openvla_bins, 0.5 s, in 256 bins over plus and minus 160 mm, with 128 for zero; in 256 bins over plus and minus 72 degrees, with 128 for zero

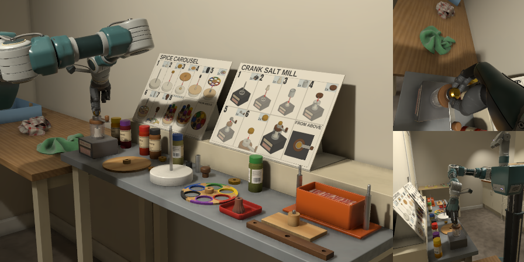R -372 -75 1971, 1 97 23, -24 -22 95, 18, tips 15 28 124, 24 61 125, 7 61 125, -10 41 57, -22 41 52. Camera 569, 0 -97 -24

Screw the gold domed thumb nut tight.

129 127 128 129 221 150 9 128 128 128 127 127 128 128 128 129 128 128 128 128 129 127
